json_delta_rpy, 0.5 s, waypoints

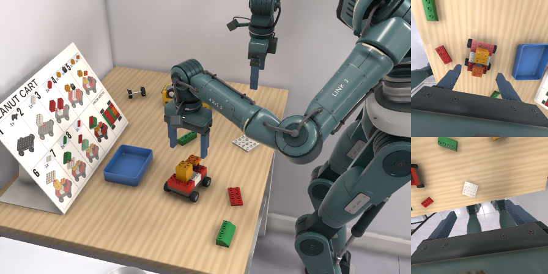R 352 14 214, 0 0 -100, 0 -100 0, 110. L 478 285 130, 0 1 -100, 97 -25 0, 79. Base. Camera 205 1168 840, 20 -78 -59, -97 -26 1

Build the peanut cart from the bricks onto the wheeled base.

{"right": {"position": {"x": 0.0, "y": 0.1, "z": -0.2}}, "left": {"position": {"x": -2.1, "y": -7.4, "z": 0.2}, "rotation": {"roll": -0.1, "pitch": 0.2, "yaw": 0.0}, "grip": 0.80}, "base": {"forward": 0.0, "left": 1.0, "turn_left": -0.2}}
